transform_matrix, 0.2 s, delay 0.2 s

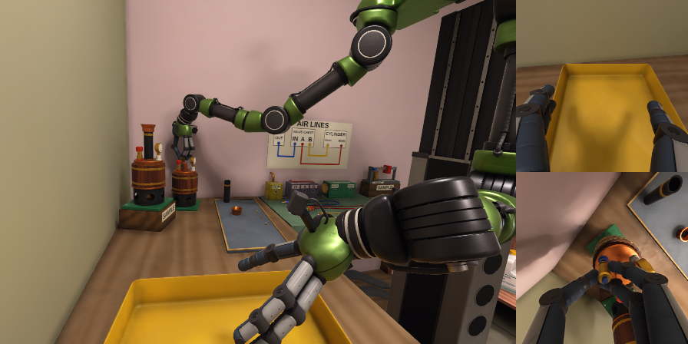R 681 -580 213, -1 1 -100, -75 66 1, 2, tips 0 -11 144, 12 16 146, -12 0 145. L 565 267 149, 81 -12 -58, -16 -99 -3, 126, tips 0 75 145, 12 -74 147, -12 -74 147. Base. Camera 640 551 361, -25 -95 -18, -97 25 6
right matrix: -0.657 -0.754 -0.007 0.681 -0.754 0.657 0.007 -0.580 -0.001 0.010 -1.000 0.213; gripper: 0.002; thumb: 0.000 -0.011 0.144; index: 0.012 0.016 0.146; middle: -0.012 0.000 0.145
left matrix: 0.564 -0.162 0.810 0.565 -0.116 -0.986 -0.117 0.267 0.817 -0.028 -0.575 0.149; gripper: 0.126; thumb: 0.000 0.075 0.145; index: 0.012 -0.074 0.147; middle: -0.012 -0.074 0.147
base: 0.000 0.000 0.000

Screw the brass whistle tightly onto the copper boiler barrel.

right matrix: -0.963 -0.269 0.001 0.680 -0.269 0.963 0.011 -0.582 -0.004 0.011 -1.000 0.213; gripper: 0.000; thumb: 0.000 -0.003 0.141; index: 0.012 0.010 0.144; middle: -0.012 -0.004 0.143
left matrix: 0.564 -0.162 0.810 0.565 -0.115 -0.986 -0.117 0.267 0.818 -0.027 -0.575 0.150
